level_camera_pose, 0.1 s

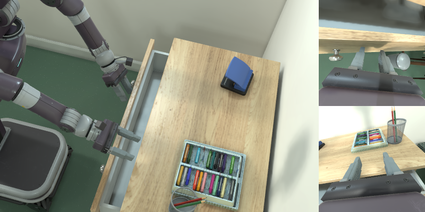R -2 1226 627, 92 30 -26, -27 0 -96, 60. L -36 1380 942, 49 77 -42, -44 -19 -88, 40. Camera 1490, 6 84 54, 100 -7 0
R499807407592530474473500404060 L491845485549577458456481412040

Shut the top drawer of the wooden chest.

L504845482556571458457482412040
